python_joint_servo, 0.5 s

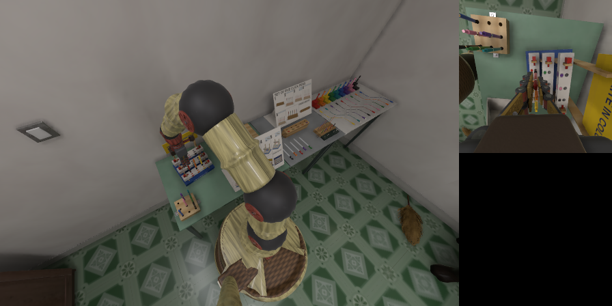R joints -10 12 34 93 -1 41 -83, 565 92 200, 0 -1 -100, 100 6 0, 9. Torso joints 249. Camera 36 151 969, 46 -33 -82, -58 -82 0
arm.servo_j([-0.173, 0.206, 0.592, 1.630, -0.010, 0.707, -1.447])
arm.gripper.move(0.009)
torso.move(0.249)

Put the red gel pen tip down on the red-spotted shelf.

arm.servo_j([-0.174, 0.226, 0.601, 1.622, -0.020, 0.692, -1.439])
arm.gripper.move(0.008)
